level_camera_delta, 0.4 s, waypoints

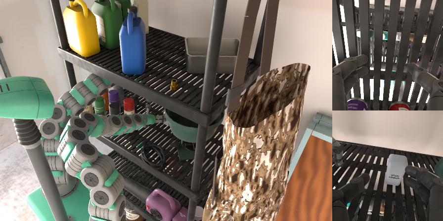R -26 1015 1251, 53 39 75, 84 -17 -51, 62, tips 0 -40 145, 12 38 147, -12 39 147. L -132 1065 1419, 0 100 0, 81 0 -59, 70, tips 0 44 146, 12 -43 147, -12 -43 147. Camera 1111, 1 61 79, 100 -2 0

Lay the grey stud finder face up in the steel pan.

R527499509501502500503t500499500i500501500m500501500 L500500500500500500501t500500500i500500500m500500500
